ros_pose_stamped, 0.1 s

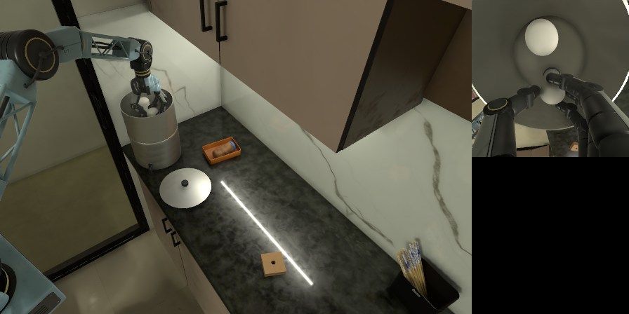R 865 291 301, -1 0 -100, 84 -55 -1, 47, tips 0 -31 176, 30 1 172, 0 39 178, -30 21 178. Camera 161 -621 1141, 58 39 -72, 56 -83 1
pose: {position: {x: 0.8655, y: 0.2913, z: 0.3010}, orientation: {x: -0.880, y: -0.474, z: 0.003, w: 0.001}}
gripper: {position: 0.0470}
thumb: {thumb_x: 0.0000, thumb_y: -0.0312, thumb_z: 0.1756}
index: {index_x: 0.0303, index_y: 0.0009, index_z: 0.1718}
middle: {middle_x: 0.0000, middle_y: 0.0391, middle_z: 0.1783}
ring: {ring_x: -0.0303, ring_y: 0.0214, ring_z: 0.1777}

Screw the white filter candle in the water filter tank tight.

pose: {position: {x: 0.8678, y: 0.2873, z: 0.3144}, orientation: {x: -0.883, y: -0.470, z: 0.001, w: 0.001}}
gripper: {position: 0.0478}
thumb: {thumb_x: 0.0000, thumb_y: -0.0312, thumb_z: 0.1746}
index: {index_x: 0.0303, index_y: 0.0080, index_z: 0.1733}
middle: {middle_x: 0.0000, middle_y: 0.0416, middle_z: 0.1783}
ring: {ring_x: -0.0303, ring_y: 0.0245, ring_z: 0.1778}
